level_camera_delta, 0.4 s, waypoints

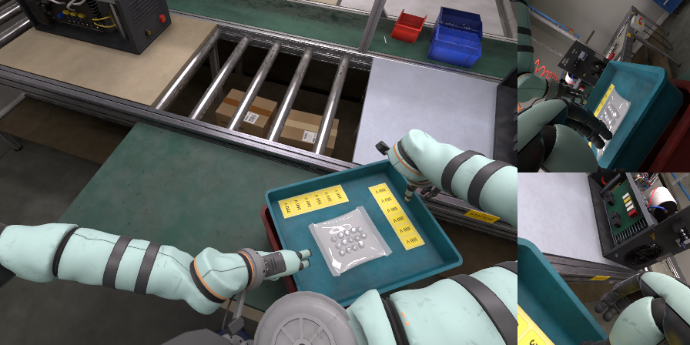R 379 562 310, 4 99 -13, 96 0 29, 34, tips 12 16 105, 18 62 106, 3 63 106. L 72 564 152, 25 92 29, -92 32 -21, 34, tips 13 -16 104, 18 -63 105, 4 -63 105. Camera 774, 1 84 55, 100 -2 0

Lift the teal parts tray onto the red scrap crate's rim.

R515428507500500500499t501499500i500500500m501499500 L462440491500500500501t500500500i500501500m500500500
